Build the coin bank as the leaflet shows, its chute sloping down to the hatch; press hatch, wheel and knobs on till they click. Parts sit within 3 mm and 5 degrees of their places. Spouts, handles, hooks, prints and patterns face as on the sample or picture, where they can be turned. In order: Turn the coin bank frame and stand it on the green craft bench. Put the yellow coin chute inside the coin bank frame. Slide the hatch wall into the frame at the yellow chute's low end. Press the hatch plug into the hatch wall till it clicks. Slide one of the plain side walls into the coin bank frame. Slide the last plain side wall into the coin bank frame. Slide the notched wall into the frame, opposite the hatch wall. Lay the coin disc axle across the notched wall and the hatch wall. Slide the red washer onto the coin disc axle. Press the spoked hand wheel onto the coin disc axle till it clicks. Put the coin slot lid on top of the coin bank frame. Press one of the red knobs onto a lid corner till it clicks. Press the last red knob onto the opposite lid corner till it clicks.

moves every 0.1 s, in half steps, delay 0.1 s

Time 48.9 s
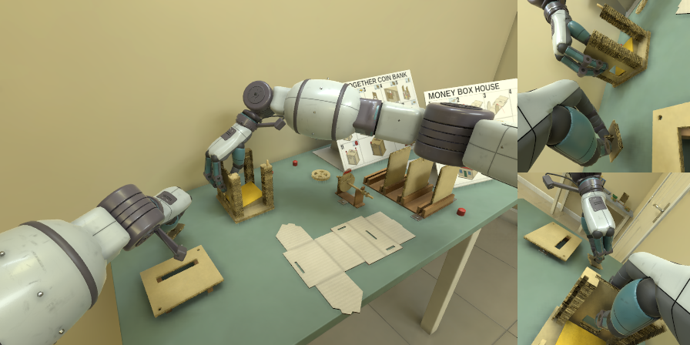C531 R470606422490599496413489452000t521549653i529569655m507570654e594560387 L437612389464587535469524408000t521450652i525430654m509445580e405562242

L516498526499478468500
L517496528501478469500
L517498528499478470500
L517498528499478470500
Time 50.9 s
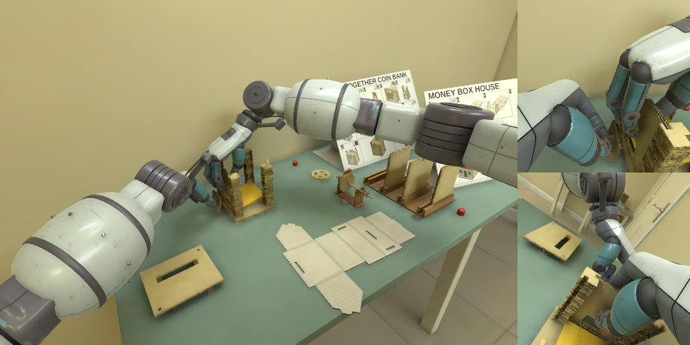C531 R470606422490599496413490452000t522549653i530569654m507569654e594560387 L458615415546580537565498424000t522450652i525430654m509444579e413580265

L503506506499494494500
hold
L500502500500500500500
hold
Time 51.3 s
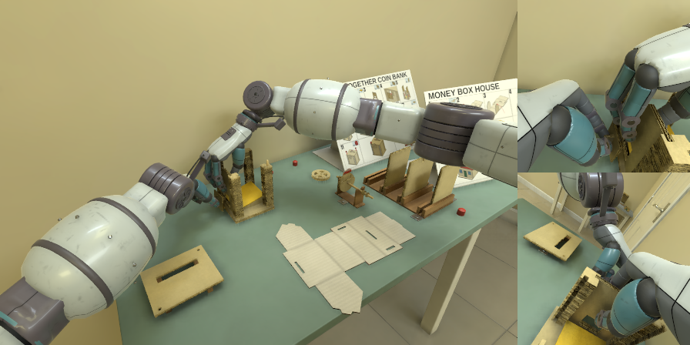C531 R470606422490599496413489452000t522549653i530569654m507569654e594560387 L459616416549578538567495426000t522450652i525430654m509444579e413581265

Rt504532486i499477490m500489495 Lt505470486i505529486
Rt505537482i499474488m500487494 L504502501502498502500t506466483i507533483
Rt505538481 L509502503502496502500t506465482i506534482
Ri499473487m501487493 L511504502505494503500
L511504502505494503500
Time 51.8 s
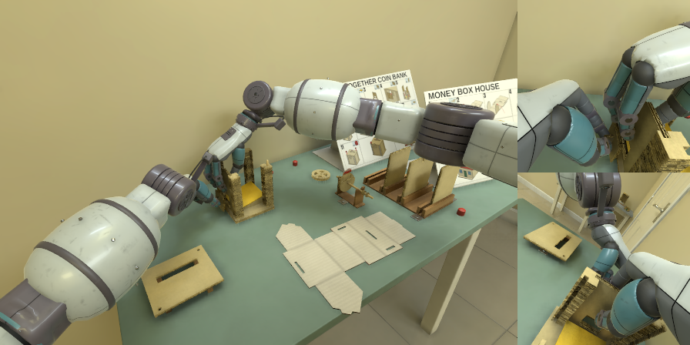C531 R470606422490599496413489452000t522549653i530569655m506569654e594560387 L460616416547578540568496427000t521449652i525430654m509444579e414582265

L509506503
L507502505
L507502505
L507500503
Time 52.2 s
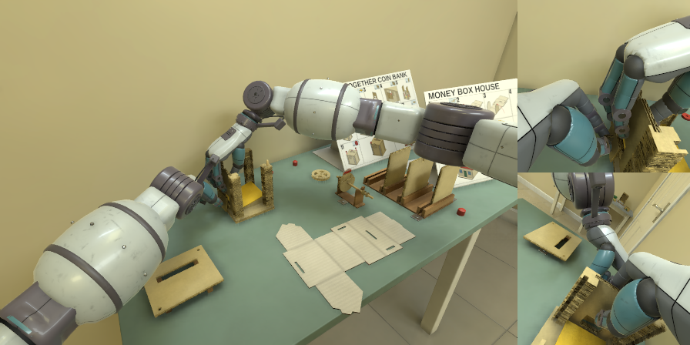C531 R470606422490599496413489452000t522549653i530569655m507569654e594560387 L461617416545578543570499429000t522449652i525430654m509444579e415584266

L506496499
L503494495
L502498498503506493500
L502504502504512489500
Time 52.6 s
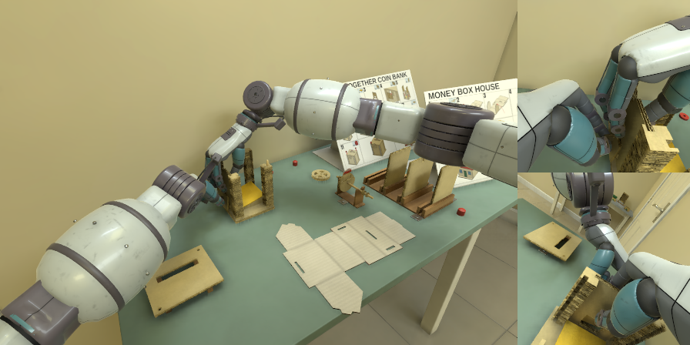C531 R470606422490599496413489452000t522549653i530569654m507569654e594560387 L462616416546578543570498428000t522449652i525430654m509444579e414584265

L501506506508516487500
L501506506508518487500
L501504506506512489500
L501504506
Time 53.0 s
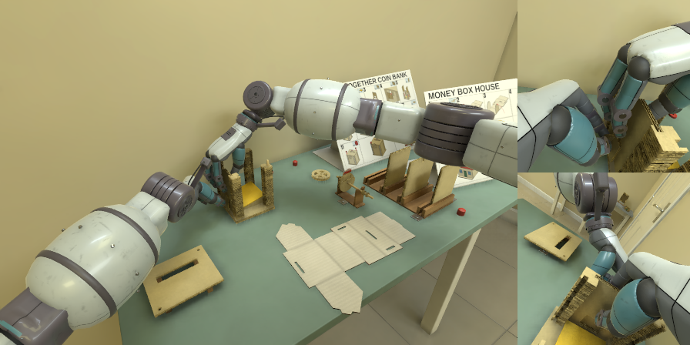C531 R471606422490599496413490452000t522549653i530569654m507569654e594560387 L463617417557572541561496421000t522449652i525430654m509444579e414584264

R498512500 L505504505
R498516500 L507502505
R496522499 L511504506t507466483e501498508
R493530497 L516504510
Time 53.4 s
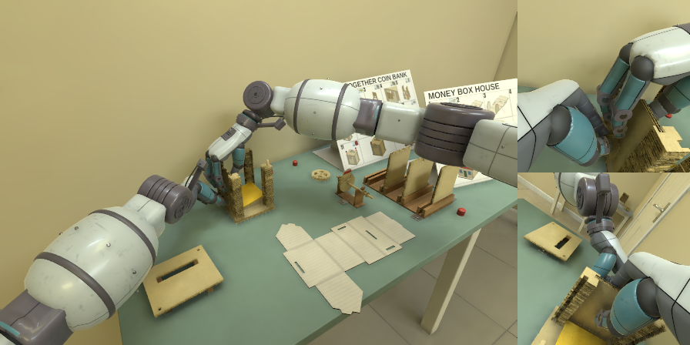C531 R470607422490599496413489452000t522549653i530568654m507569654e594561387 L463617418558571541561496421000t521449652i525430654m509444579e414584264

R491536497t505539480i499475488m500488494 L520506513
R489542496 L525506516
R489546496 L527508518t506466483i507535482
R489548496 L527508518
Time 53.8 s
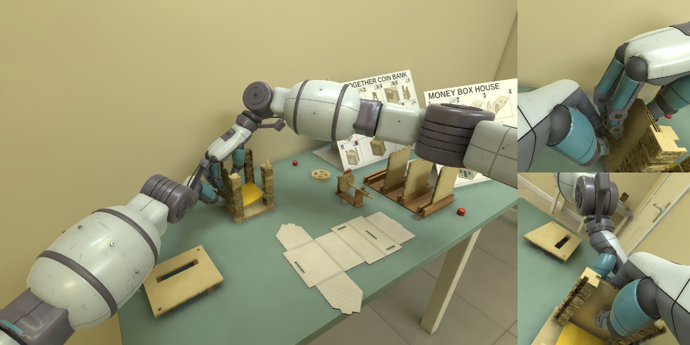C531 R470607421490599496413490452000t521547653i528566653m506567652e593561387 L464617418557571541562496421000t520448652i524430654m509444579e415585265

R489548498
R489546498
hold
hold
R492538499t503523492i501489495m500496498 L520508513t503482493i503519493
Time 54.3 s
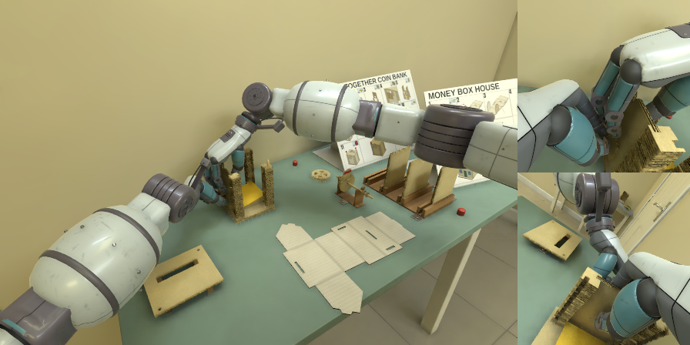C531 R470608421491599497413490452000t521545654i527564653m506565651e593561387 L464617418557571542562496422000t520448651i524430654m509444579e415585266

R494532499t500501500i500499500m500500501e498508498 L514506510t501500500i500501500
R496522501t500499500i500501500m500501500e500502500 L507506505t500501500i500499500
R500506502 L498504500
R502488502i500502500m500502500 L493504497t500501500
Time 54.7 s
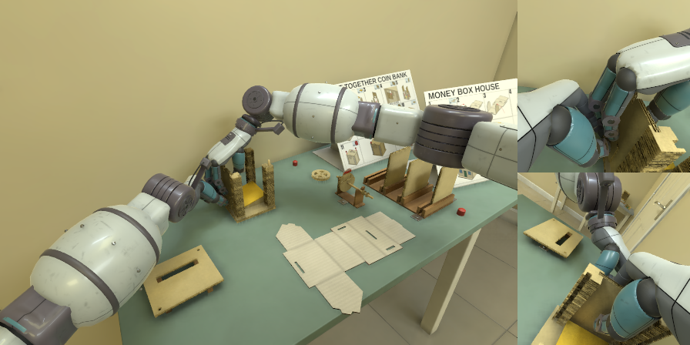C531 R470610422491600496413490452004t521541654i528566653m506566652e593561387 L465617419558570541561496421000t519450652i524427655m509444579e414585265

R504482501t500501499m500502500 L493502495t500501500i500500499
R504484501t500496499i500505500m500505500 Lt500505500i499496500m500500501
R502492502t500492499i501511500m500512501 L495500497t501512500i499491500m500499504
R500498502i502514501m500512502 L496500499t502512501i499491501m500502508
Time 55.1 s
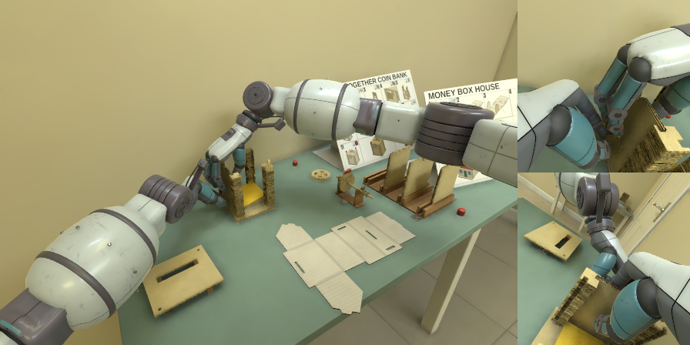C531 R471607422491599496413490452013t521539653i528572653m506573652e594560387 L464617418558570541561496421002t520456652i524424654m509444580e414584264

R500498502t500496500i502508501m500508502 L493498497t501507501i499495500m500502510
R500494500i501503501m500502501 L484490490t501502501i500500501
R500484500 L473480484i500502500m500499504
R500462498t500501500 L471476484m500500503e487476480
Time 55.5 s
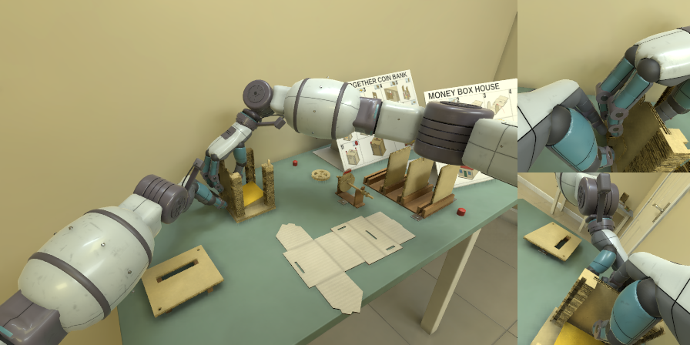C531 R471605422491599496413490452025t521535653i529580654m506580654e594559387 L460615416558570541561496421010t521463653i523419655m509446590e413583261

R500440498 L475480486m500500503
R500420500e498456502 L485488492
R500416502e496450501
R500432500e496460501
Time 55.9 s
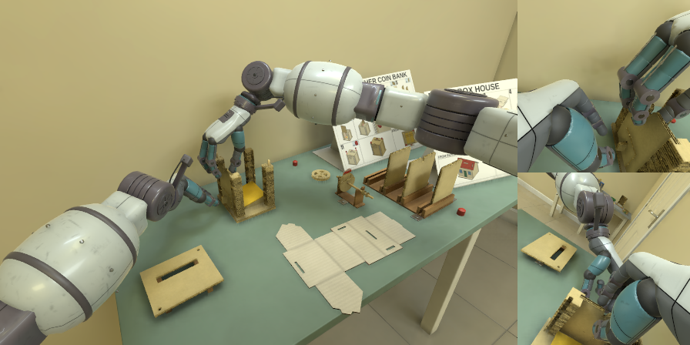C531 R470589422490599496413490452024t521536653i529580654m506580654e593551388 L457612414558570541561496421010t521463653i523420655m509446592e411580259

R500458500e498478498
R500482500e496488501
Re498494500
hold
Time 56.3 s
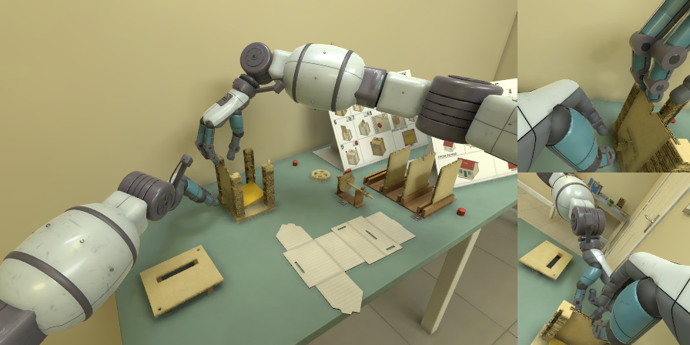C531 R471584422491599496413490452024t521536653i529580654m506580654e593548388 L457612414558570541561496421010t521463653i523420655m509446593e411580259

R500500500
R502500500t500501500
R514496502500506500500t501502500
R531490503500512500500t501507499i500497500m500499500
R558482509500522498500t501500500i500501500m499501500
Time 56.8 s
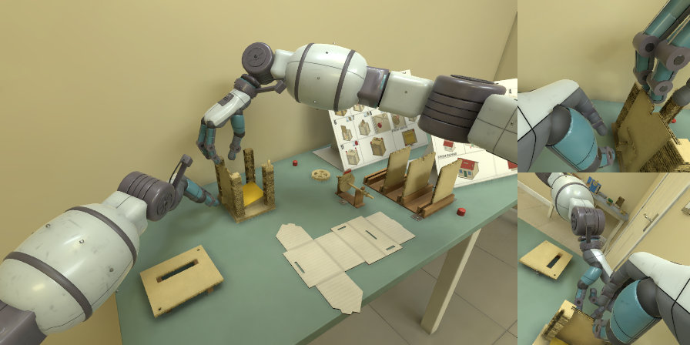C531 R473583422491599496411490455021t521538653i529580654m506580654e598547389 L457612414558570541561496421010t521463653i523420655m509446593e411580259

R581478509498528498500t500504499i500498500m500499500 L502500500
R597480511498534498500t500497500i501500500e628486512
R601488510498536498500e629482505
R601494512498536498500t500497501e625484498
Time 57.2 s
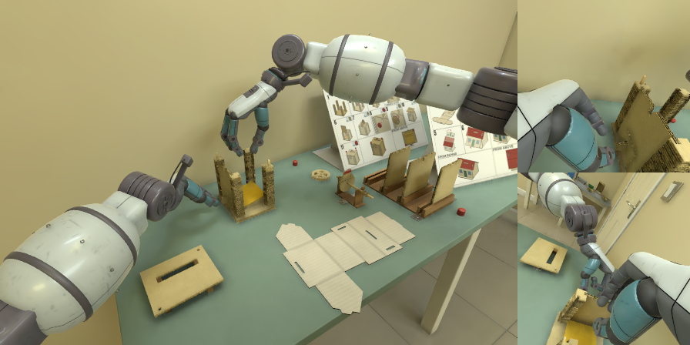C531 R492579425491600498403491478020t522538653i530579654m506579654e623545391 L457612414558570541561496421010t521463653i523420655m509446593e411580259

R601502512498536498500e622488490
R603502512499536496500e615486485
R603502512499536496500e608486480
R603504512497536496500e605488475
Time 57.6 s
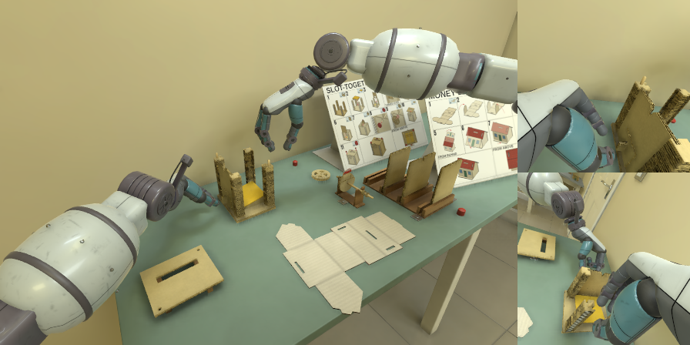C531 R514579427493600499400493504022t522537653i530579654m506579654e648542388 L457612414558570541561496421010t521463653i523420655m509446593e411580259

R601504512498536498500e604484469
R601504512500536498500
R601504512499536496500
R601504512497536496500
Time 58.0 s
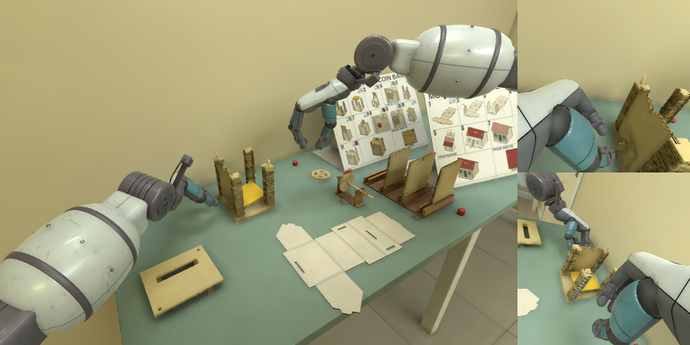C531 R536580429494600500405494531022t522537653i530579654m506579654e669540381 L457612414558570541561496421010t521463653i523420655m509446593e411580259

R601502512497536496500e584488458
R604504513499536496500
R601502512499536496500
R601504512499536496500
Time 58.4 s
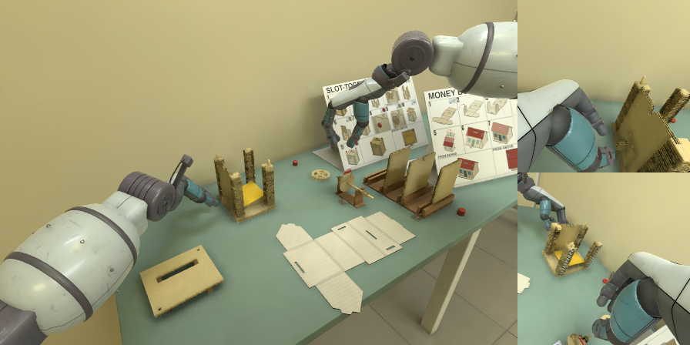C531 R558581432496600500416496555022t522537653i530579654m506579654e686539372 L457612414558570541561496421010t521463653i523420655m509446593e411580259

R601504512499536496500e567496453
R601506512499536496500
R599508512499536496500
R595516513497536496500
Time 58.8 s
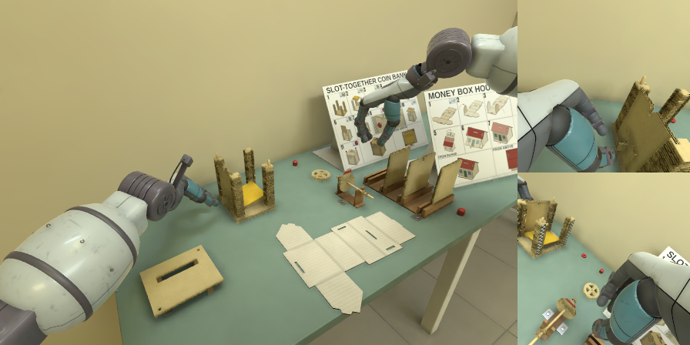C531 R579582434498600501434498575022t522537653i530579654m506579654e699539361 L457612414558570541561496421010t521463653i523420655m509446593e411580259

R587522512497534496500
R566520509499524496500
R541514505502516498500
R518506501
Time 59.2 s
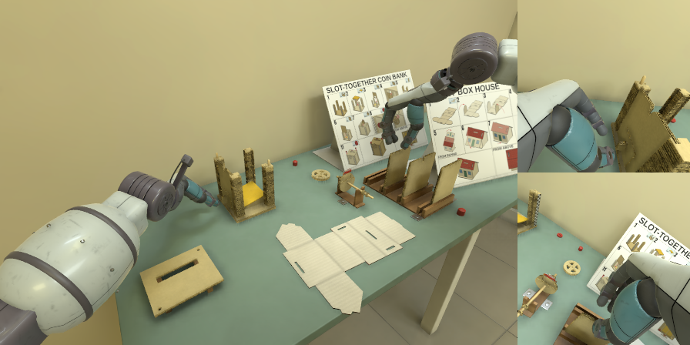C531 R594586436499600500449499586022t522537653i530579654m506579654e707541355 L457612414558570541561496421010t521463653i523420655m509446593e411580259

R504502499500502498500
hold
hold
R500510500e500494500
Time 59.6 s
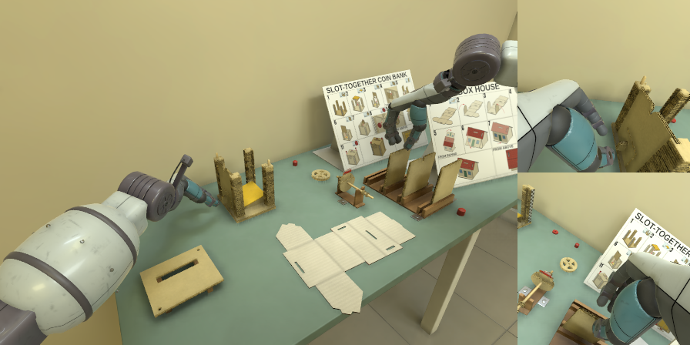C531 R594586436500600500450500587022t522537653i530579654m506579654e707541355 L457612414558570541561496421010t521463653i523420655m509446593e411580259

R502520500
R502532500
R500540502
R500538502
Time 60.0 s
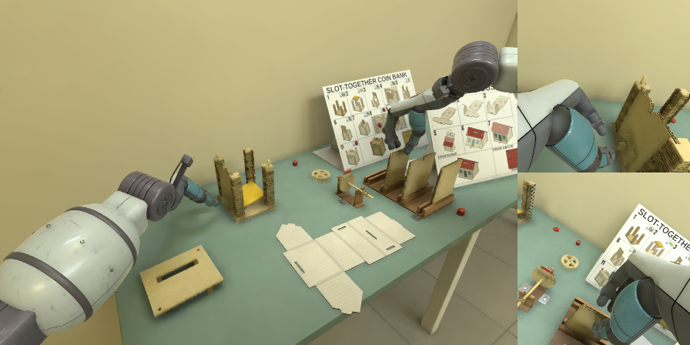C531 R595592436500600500450500587022t522537653i530579654m506579654e707542354 L457612414558570541561496421010t521463653i523420655m509446593e411580259

R500528500
R500512500
R500504500
hold
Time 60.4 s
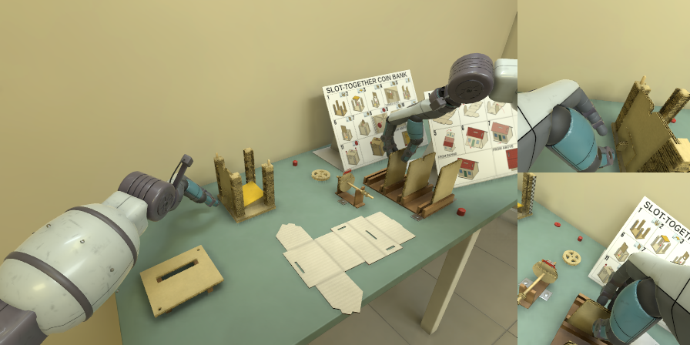C531 R595596437500600500450500587022t522537653i530579654m506579654e707543354 L457612414558570541561496421010t521463653i523420655m509446593e411580259

hold
Rt500504500i499498501m499498501
Rt500506500i499496501m499496501
Ri500495500m500496500
Rt500505500i500493500m500494500
Rt500505500i500493500m500494500
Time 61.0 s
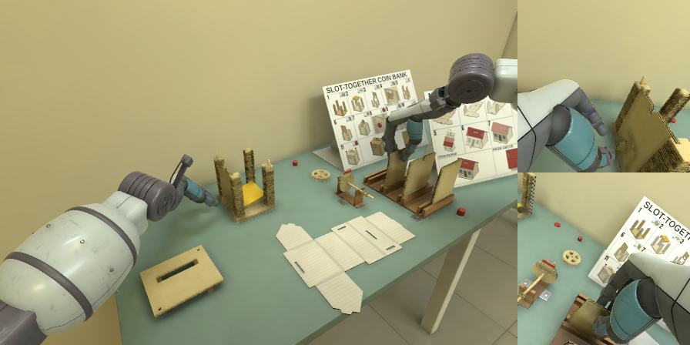C531 R595596437500600500450500587012t522542653i530575655m506575655e707543354 L457612414558570541561496421010t521463653i523420655m509446593e411580259

Rt500505500i500493500m500495500
Rt500505500i500493499m500494500
Rt500500499i500498499m500494499
Rt500504498i500496498m500499499
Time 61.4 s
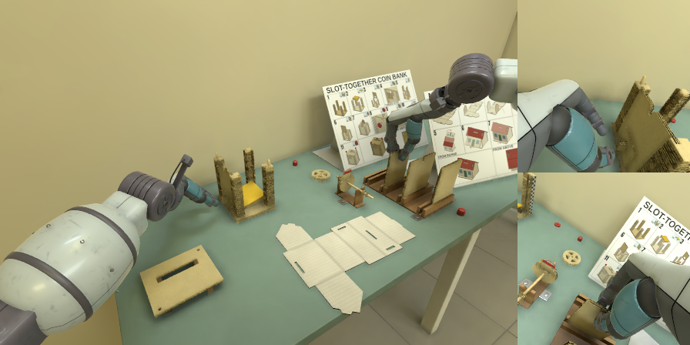C531 R595595437500600500450500587003t522545654i530568655m506569655e707543354 L457612414558570541561496421010t521463653i523420655m509446593e411580259

Rt501511496i500493497m500499498
Rt501517495i500490497m501498498
Rm501496498
hold
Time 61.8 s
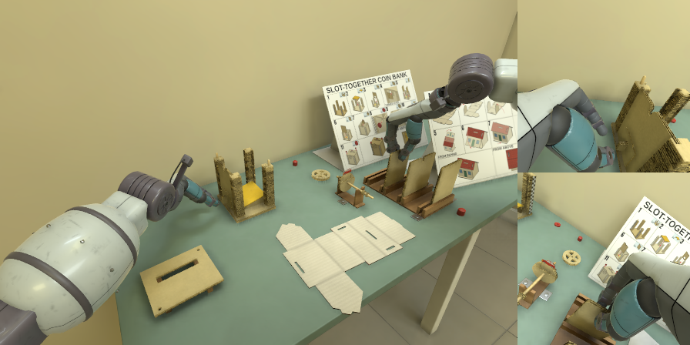C531 R595596437500600500450500587001t522547653i530568655m506569654e707543354 L457612414558570541561496421010t521463653i523420655m509446593e411580259

hold
R500484500
R500466500i499489496
R496442499
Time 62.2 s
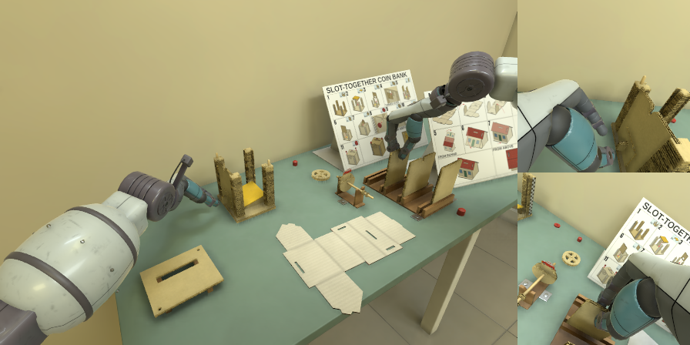C531 R595592437500600500450500587001t522547653i531568655m506569654e707543354 L457612414558570541561496421010t521463653i523420655m509446593e411580259

R485428494502500500500e491474508
R457424485506500501500
R431432473509500505500
R414444469511500506500
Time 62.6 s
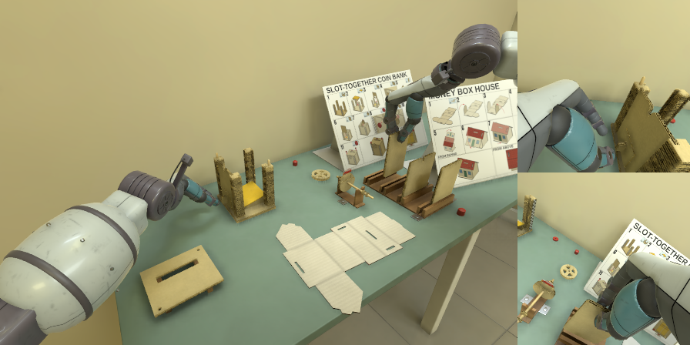C531 R587577434498600504450496587001t522547653i530567655m506569654e704538357 L457612414558570541561496421010t521463653i523420655m509446593e412579259

R408448468511500506500e457480537
R403456467511500506500e450476541
R401462464511500506500e444476542
R401470464511500506500e442480542
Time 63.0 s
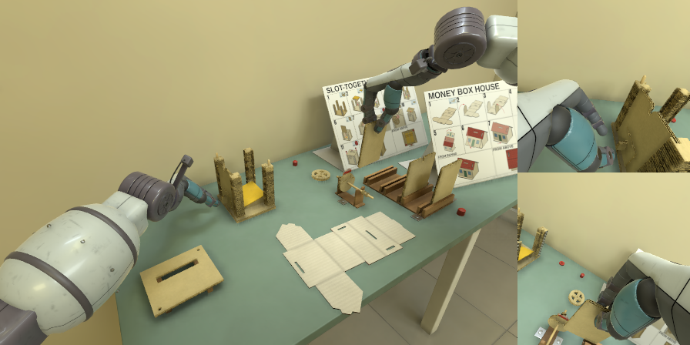C531 R566568427494599512451486586001t522547653i530567655m506569654e693533366 L457612414558570541561496421010t521463653i523420655m509446593e411580259

R399476464511500506500e436482543
R399480464511500506500e428484544
R397482464511500506500e420482543
R397480464511502508500e418484542
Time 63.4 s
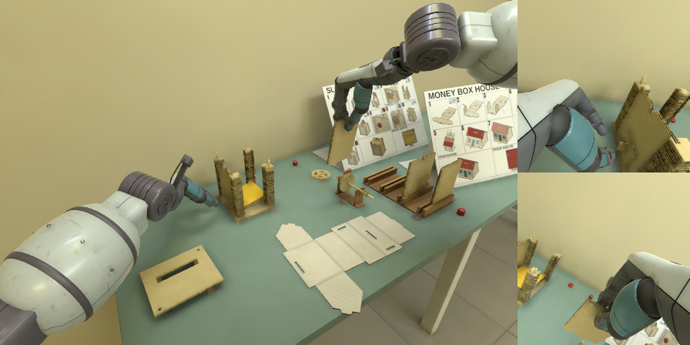C531 R544563420489597520452477585001t522547653i530567655m506569654e678529375 L457612414558570541561496421010t521463653i523420655m509446593e411580259

R399480464513502508500t502514495i499490496e411484539
R399478464513500506500e409486537
R397480462511500506500e408482533
R397480464511500508500e399482529
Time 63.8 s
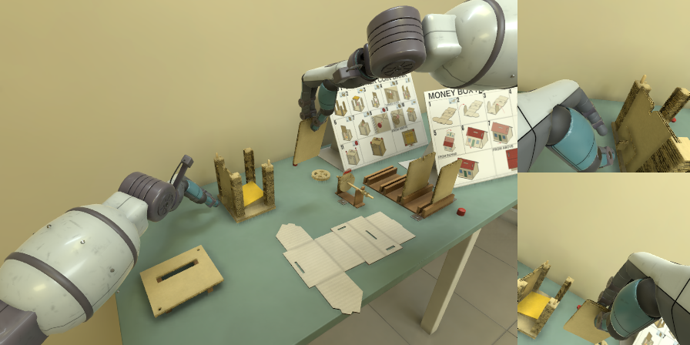C531 R522558412485595528454468583001t522547653i530567655m506569654e659526383 L457612414558570541561496421010t521463653i523420655m509446593e411580259

R399490464513500506500e399492527
R401502465513500506500e398498523
R407520466511500506500e406504519
R431526475509500507500e429512512
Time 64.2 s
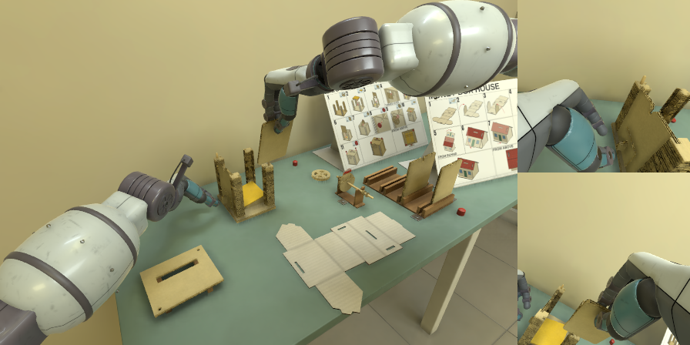C531 R501558405481591536456459580001t522547653i530567655m506569654e638525388 L457612414558570541561496421010t521463653i523420655m509446593e411580259

R459522484507500505500e457512507
R483510495
R496506499
hold
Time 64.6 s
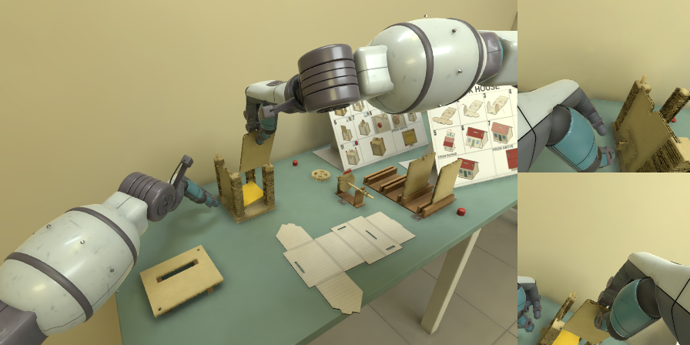C531 R495561403479590539457456578001t522547653i530567655m506569654e632526389 L457612414558570541561496421010t521463653i523420655m509446593e411580259

hold
R500502500500500502500
R500506500503502504500
R500510498503504506500
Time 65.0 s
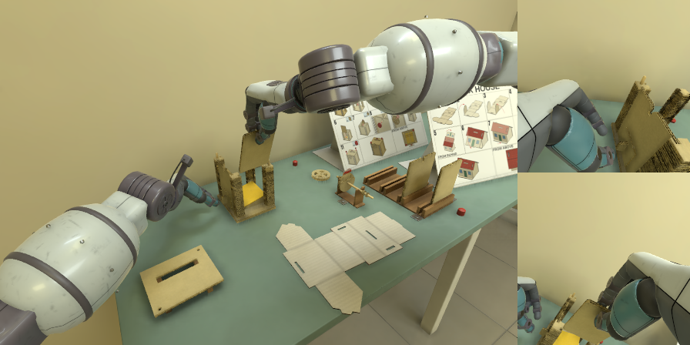C531 R495562403478589540458455578001t522547653i530567655m506569654e632527389 L457612414558570541561496421010t521463653i523420655m509446593e411580259

R500510498503504506500
R500508498503504506500
R500506498
R500508498502500502500t503515495
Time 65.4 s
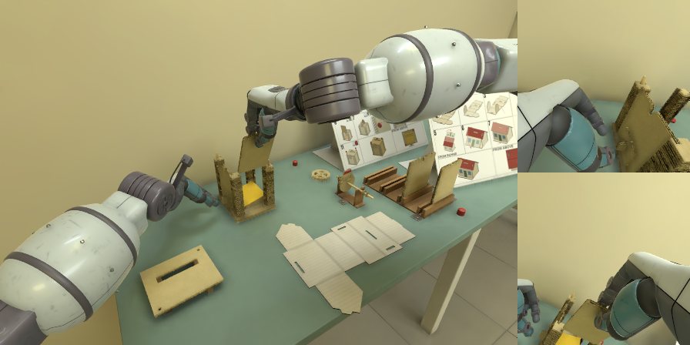C531 R495563403476588542461452579001t522547653i530567655m506569654e631529389 L457612414558570541561496421010t521463653i523420655m509446593e411580259

R500508500
hold
R500504500
R502502498
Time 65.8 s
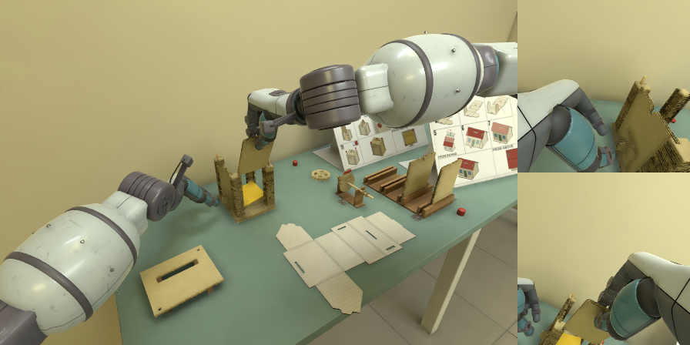C531 R495565403476587543461451578001t522547653i530567655m506569654e631530389 L457612414558570541561496421010t521463653i523420655m509446593e411580259

R501500496
R503500495
hold
R497498505493502497500
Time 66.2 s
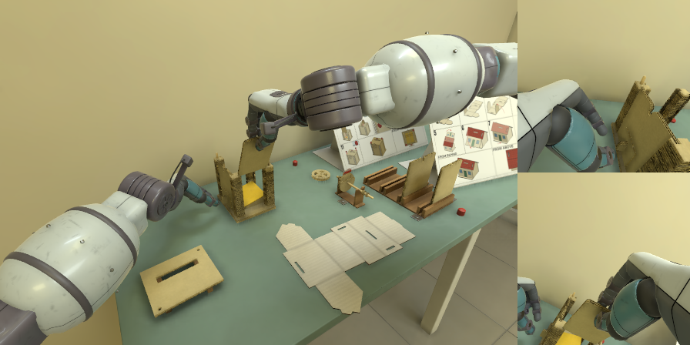C531 R495565402475587543461451578001t522547653i530567655m506569654e632531389 L457612414558570541561496421010t521463653i523420655m509446593e411580259

R492496513487502492500e492484499
R486492527478500487500e488478498
R481490535471500484500e477476498
R478490538469500483500e467478497 Le500500500
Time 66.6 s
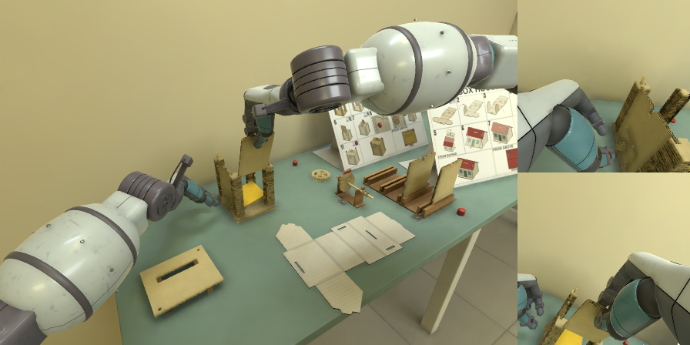C531 R493564407483594529459466585001t522547653i530567655m506569654e628527389 L457612414558570541561496421010t521463653i523420655m509446593e411580259

R476494538467500483500e461484498 Le500504500
R478500538469500483500e460488501
R482502537471500484500
R487504522482500491500
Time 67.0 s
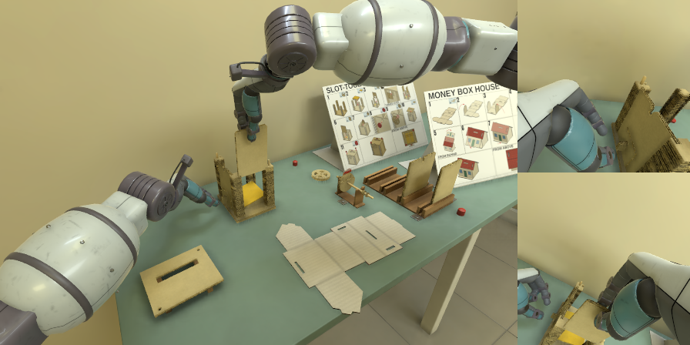C531 R489564413496600507456492589001t522547653i530567655m506569654e619524389 L457612414558570541561496421010t521463653i523420655m509446593e411581259

hold
hold
R502500500
R500502502
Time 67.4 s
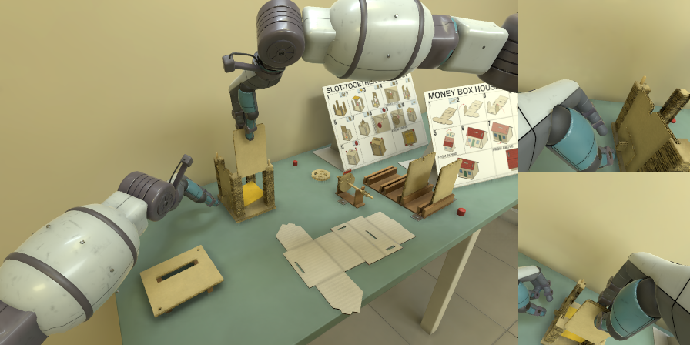C531 R489564414497600504456495590001t522547653i530567655m506569654e618524389 L457612414558570541561496421010t521463653i523420655m509446593e411581259

R500512500
R500526498
R502546500
R500562500e509528505
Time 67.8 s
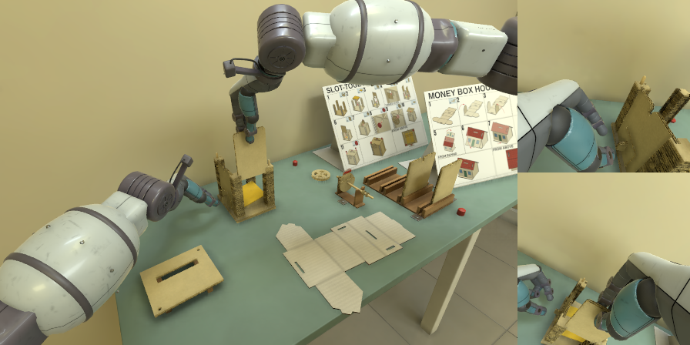C531 R489568414496600504456495590001t522547653i530567655m506569654e618527389 L457612414558570541561496421010t521463653i523420655m509446593e411581259

R500576500e507534505
R500582500502500500500e505540505
R500584500e505544505
R500578500e501538504
